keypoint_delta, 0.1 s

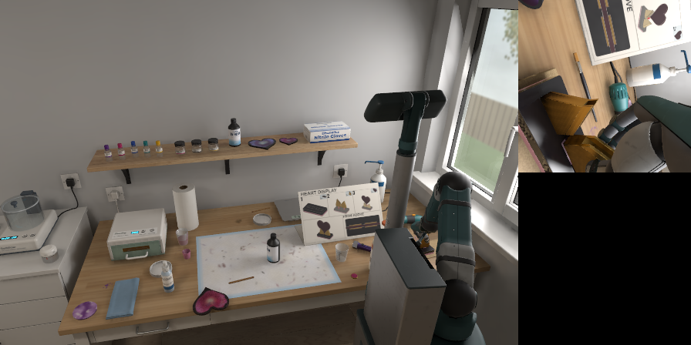R 732 1048 1376, 51 85 15, -32 2 95, 12, tips 15 32 124, 22 59 126, 4 59 126. Base. Camera 1121, -1 45 89, 100 2 0

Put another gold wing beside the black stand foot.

R499504500498500512505499489t502515496i499491497m501494497 B500500500
